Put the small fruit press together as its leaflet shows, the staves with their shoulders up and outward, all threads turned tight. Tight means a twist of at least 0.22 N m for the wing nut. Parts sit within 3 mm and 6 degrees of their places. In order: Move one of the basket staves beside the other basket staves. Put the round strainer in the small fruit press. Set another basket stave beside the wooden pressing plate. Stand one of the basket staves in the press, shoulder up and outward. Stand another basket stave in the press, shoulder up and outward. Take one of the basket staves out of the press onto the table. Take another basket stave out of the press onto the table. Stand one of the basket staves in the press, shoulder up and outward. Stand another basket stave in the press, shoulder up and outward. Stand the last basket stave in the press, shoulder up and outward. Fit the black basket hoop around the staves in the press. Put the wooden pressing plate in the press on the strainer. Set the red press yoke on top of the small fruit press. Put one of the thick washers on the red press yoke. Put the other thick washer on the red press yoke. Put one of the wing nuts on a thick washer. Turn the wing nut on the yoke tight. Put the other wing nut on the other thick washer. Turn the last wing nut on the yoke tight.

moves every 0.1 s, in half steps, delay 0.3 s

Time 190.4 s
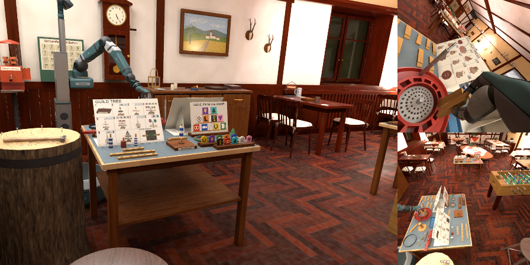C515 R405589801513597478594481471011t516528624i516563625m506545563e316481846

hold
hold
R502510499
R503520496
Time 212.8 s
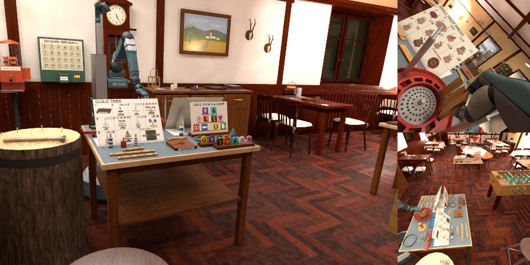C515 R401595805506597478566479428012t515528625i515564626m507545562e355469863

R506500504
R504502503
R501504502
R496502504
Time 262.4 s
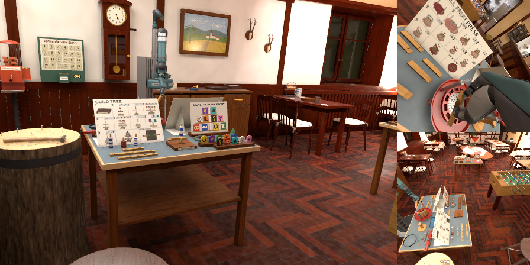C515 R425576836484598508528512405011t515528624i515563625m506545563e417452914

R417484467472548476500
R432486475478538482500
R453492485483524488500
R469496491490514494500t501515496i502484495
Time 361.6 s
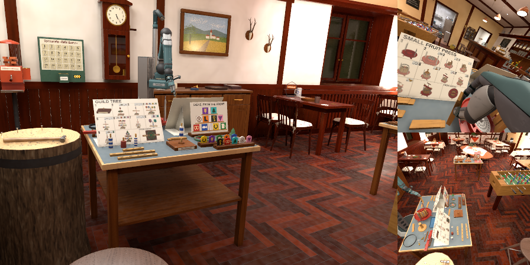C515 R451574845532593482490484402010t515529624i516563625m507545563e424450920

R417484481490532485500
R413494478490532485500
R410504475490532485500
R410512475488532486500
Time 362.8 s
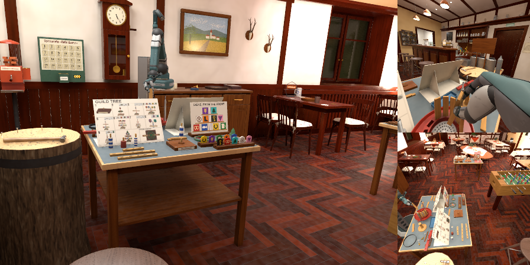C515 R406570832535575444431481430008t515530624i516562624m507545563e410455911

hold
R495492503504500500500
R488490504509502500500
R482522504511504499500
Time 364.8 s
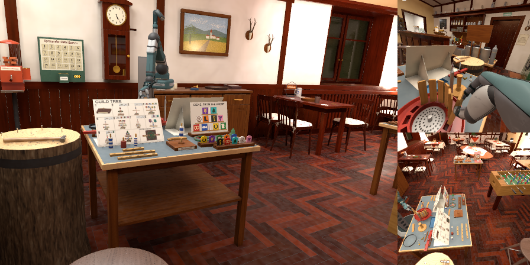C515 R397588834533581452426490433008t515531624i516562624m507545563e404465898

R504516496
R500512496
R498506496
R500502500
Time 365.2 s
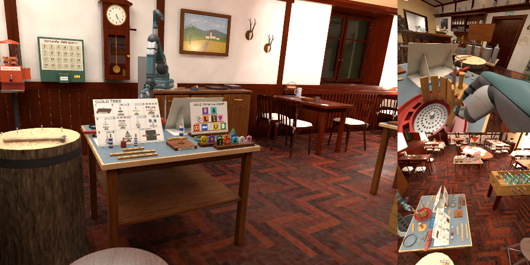C515 R400593833534581452427490432008t516531624i515563625m507545563e404469893

R501502506
R503502510
R502502508
R502504504
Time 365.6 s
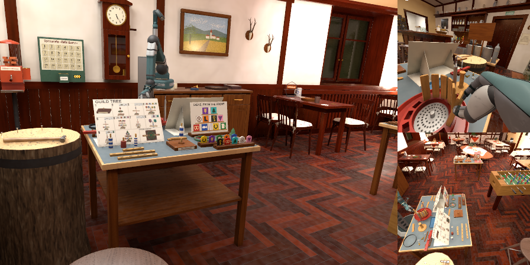C515 R399594832534581452427490432009t517530624i515564625m507545563e403470892

R501506502
R502508499
R507508488502500495500t500518494i503481494
R511510477505502491500
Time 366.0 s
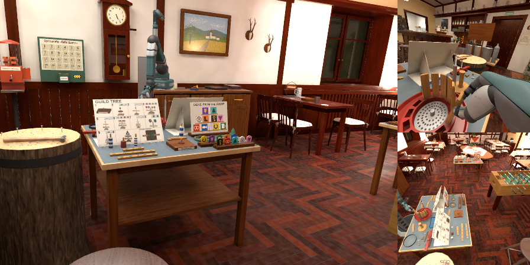C515 R399595834534581452427490432010t517530624i515564625m507545563e403470892

R508510476505502493500
R503508483507500496500
R501504488505500497500
R501504493504500498500
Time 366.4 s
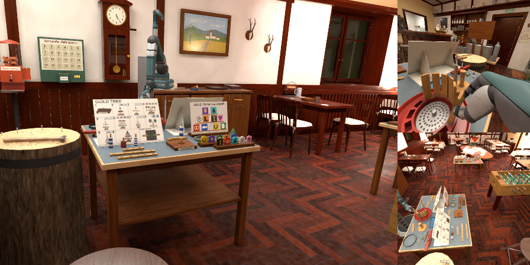C515 R401596831536581453426494433010t516530624i515565625m507545563e404471891

R502504495
R501504497502500499500
hold
hold
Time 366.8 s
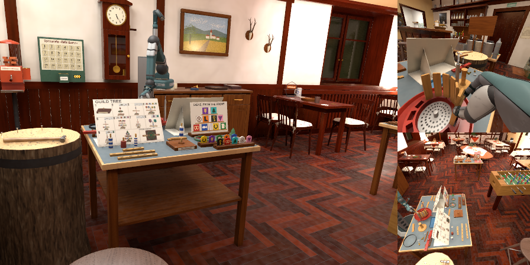C515 R401597829537581455426497433010t516530624i515565625m507545563e404470892

R502492499
R500480500
R499472503498500501500
R497470508495500503500
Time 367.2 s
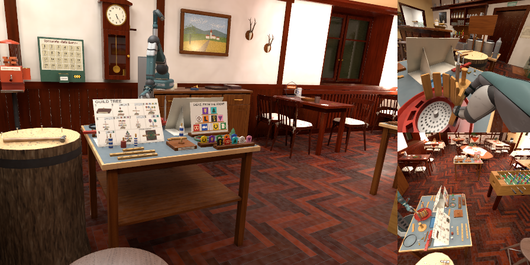C515 R401596829537582456426497433009t516530624i515564625m507545563e404470892

R498474510493500504500t500517495i504480493
R498480510495500503500
R499488507496500502500
R500492504496500502500
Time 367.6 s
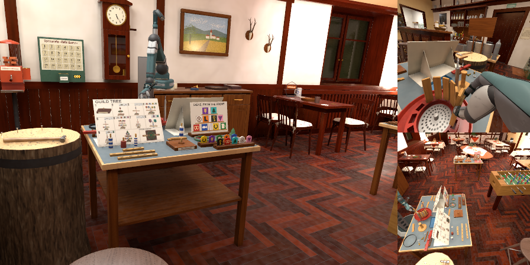C515 R401591830536581454426495433009t516531624i515564625m507545563e405466896

hold
R500498500
hold
Rt504518494i501482493
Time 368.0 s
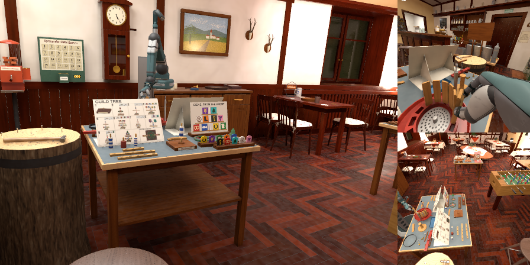C515 R400588831535580452426492433009t513530624i517564625m507545563e405465897

hold
hold
R502512499
R501524497
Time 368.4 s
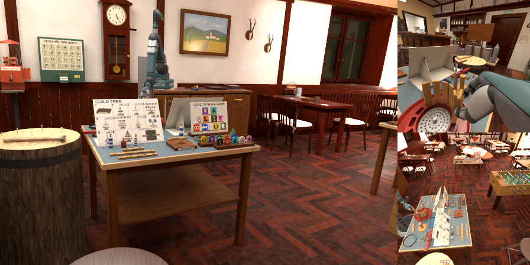C515 R400588831535580452426492433010t514530624i516563625m507545563e405465897

R500528496
R500526496
R501520497
R499512498
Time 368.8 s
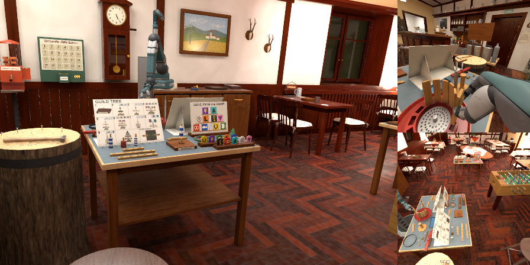C515 R400591831535580452426492433010t515529624i515563625m507545563e404468894

R499506498
hold
R502500504
R503500510
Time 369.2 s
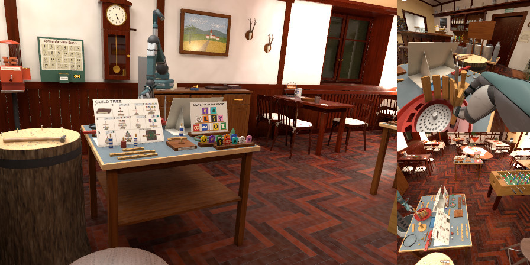C515 R400595830536580452426492433010t515530624i515563625m507545563e404471891

R502502508
R501506502500500500500
R500508500
R502508499
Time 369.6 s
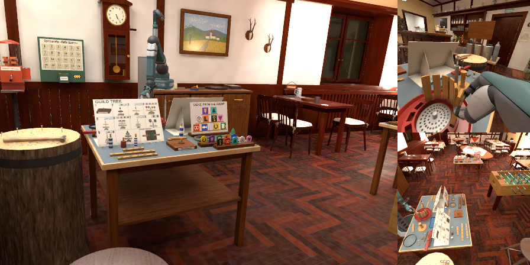C515 R401595831536580452426492433009t515530624i515563625m507545563e404471891

R501508493504500498500
R502506486507500496500
R502506486507500496500
R501510488505500497500
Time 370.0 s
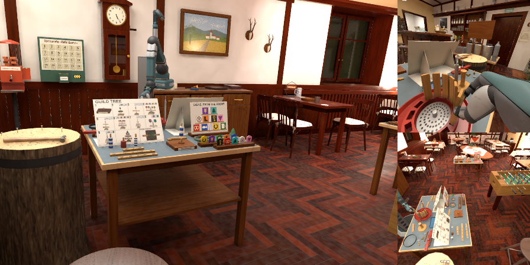C515 R401597831536580452426492433009t516530624i515563625m507545563e404472890

R498510492
R500506496502500499500
R500504500
R502504499502500499500
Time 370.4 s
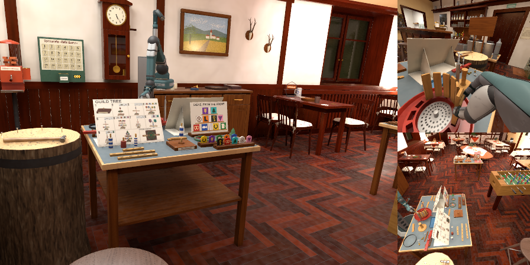C515 R401598828537581455426496433009t516529624i515563625m507545563e404472890

hold
hold
hold
R500492500
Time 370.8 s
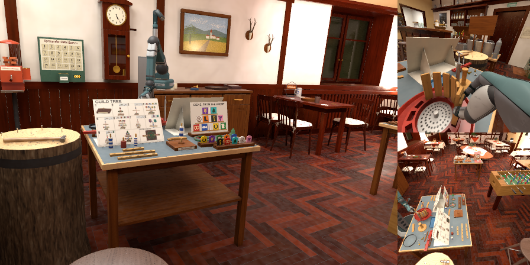C515 R401598828537581455426497433009t516530624i515562624m507545563e404472890

R501480502
R502472504498500501500
R503472505
R503476505496500502500
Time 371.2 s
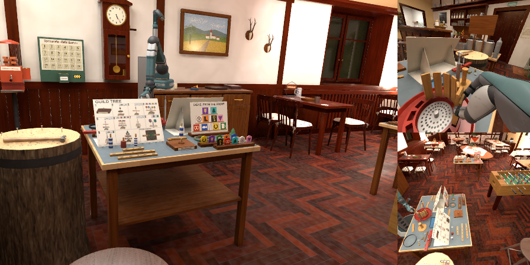C515 R401597828537581456426497433008t516530624i515562624m507545563e404470892

R504482507496500500500
R503488505496500500500
R502492504
Rt500518494
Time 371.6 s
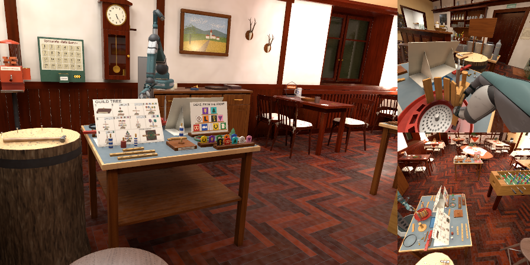C515 R401591829537581454426495433009t516530624i515563625m507545563e405466895

hold
hold
hold
hold
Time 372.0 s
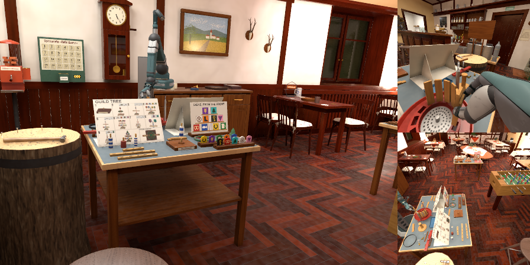C515 R402590830537580453426494433010t515529624i515563625m507545563e405466896

R497514499
R496528497
R498534496
R498530496
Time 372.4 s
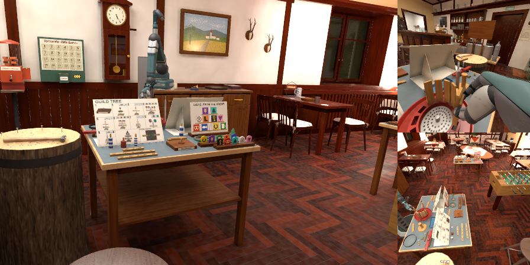C515 R402590829537580453426494433010t514529624i515564625m507545563e405467895

R496522497
R496512497
R499506498500500500500
R500502500
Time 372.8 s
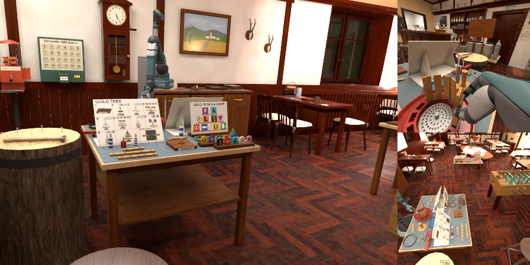C515 R401597829537580453426494433010t514529624i515564625m507545563e404472890

R500502504
R502504508
R501506506
R502508504
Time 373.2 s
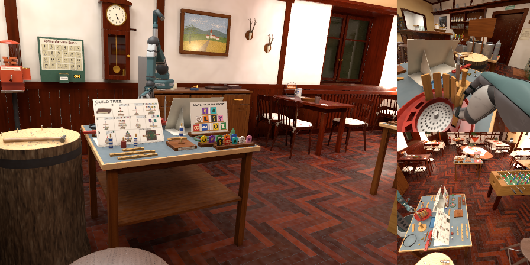C515 R401598829537580453426494433011t515529624i515563625m507545563e404472890

R500510500
R502514499
R502516495506500499500
R498514487510500497500
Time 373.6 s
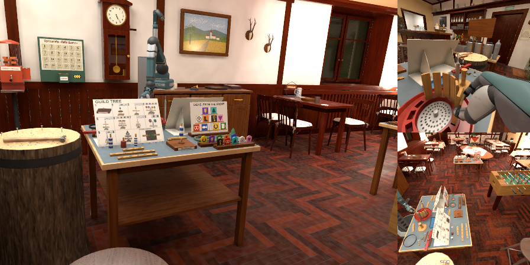C515 R401598830537580452426494433011t514528624i515563625m507545563e404473889

R497508490508500498500t503520494i503483495
R499506494506500499500
R500504496
R498504496504500500500
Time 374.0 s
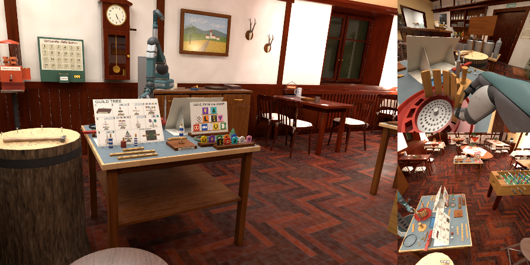C515 R401600828537581455426497433011t514528624i515563625m507545563e404474889

hold
hold
hold
R502490499
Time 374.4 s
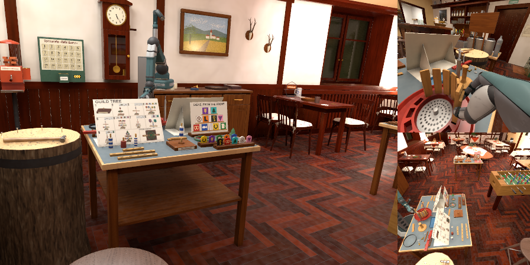C515 R401601828538583458426499432010t515529624i517563625m507545563e404473889

R502478499500500500500
R504468503494500501500
R504468507489500501500
R505474506489500501500
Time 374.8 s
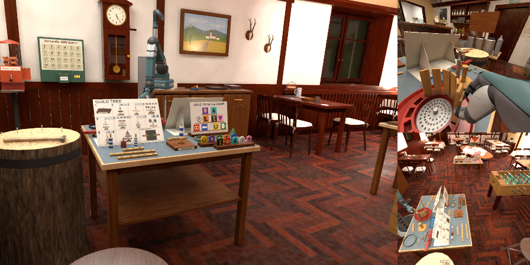C515 R401599828538583458426499432008t515530624i516562625m507545563e404471891

R505482506492500502500
R504488504494500501500
R504492503
R503498501498500501500
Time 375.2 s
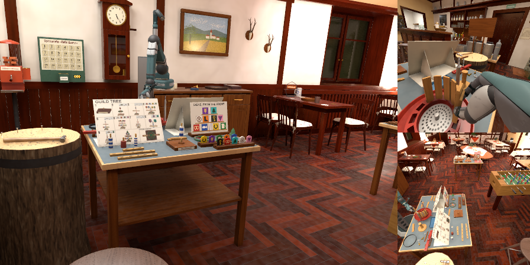C515 R402593829537580453426494433009t515530624i516563625m507545563e405468893

hold
R500500500
Rt504517495i502483494
hold
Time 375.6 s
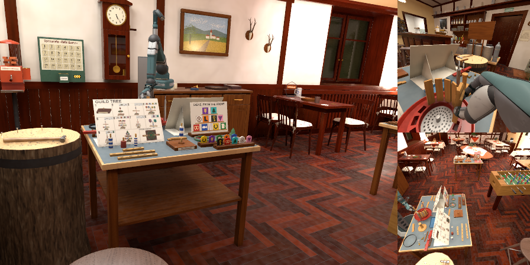C515 R402592829537579451427492433008t515530624i516563625m507545563e405468893

hold
R501516502
R499530503
R498534501
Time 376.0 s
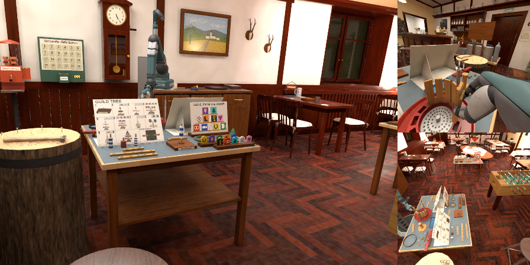C515 R402592829537579451426492433008t517531624i516563625m507545563e405468894

R498532501
R498524501
R497514499
R496506497t500517495
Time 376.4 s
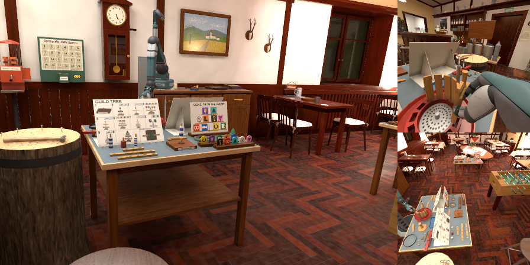C515 R402598829537579451426492433008t517531624i516563625m507545563e404474888

R500502500
R503500505
R504500512
R502504508
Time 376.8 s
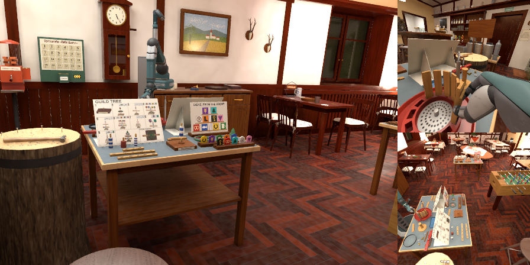C515 R401601829536579451426492433008t517531624i516563625m507545563e404476887

R501508502
R500510500
R499508498
R499508494506500499500
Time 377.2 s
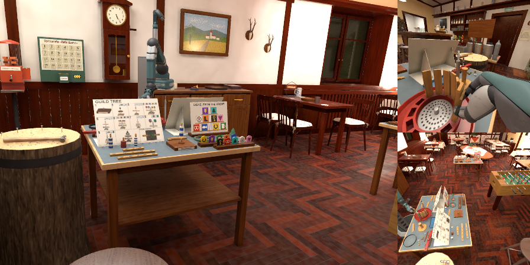C515 R402601831536579451426492433008t516531624i516563625m507545563e404476887

R498506487514500497500
R498504487514500497500
R498502492510500497500
R497500495506500499500
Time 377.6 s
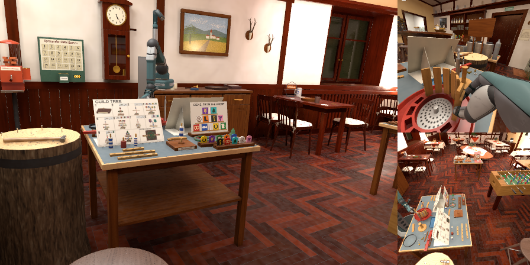C515 R402603830537580453426495433009t516530624i516563625m507545563e404477886

R498500496504500500500
hold
R500500500502500499500
hold
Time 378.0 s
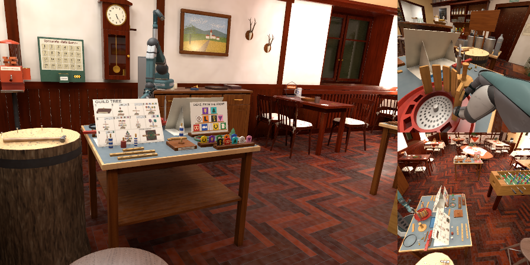C515 R401604828538583459426500432010t516529624i516564625m507545563e404475887

hold
R502502499496500500500
R502502499494500501500t502514496i502486496
Rt500505499i500495499
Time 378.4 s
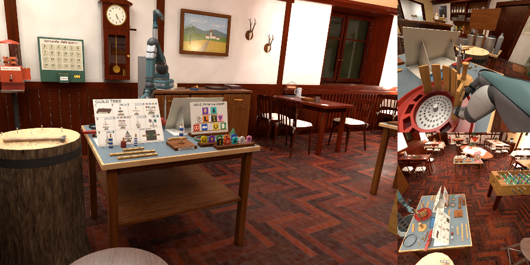C515 R401604828538583460426501433010t516529624i516564625m507545563e404475888

Rt500499500i500501500
Rt500497500i500503500
Rt500495500i501505500
Rt500494500i500505500m500499505
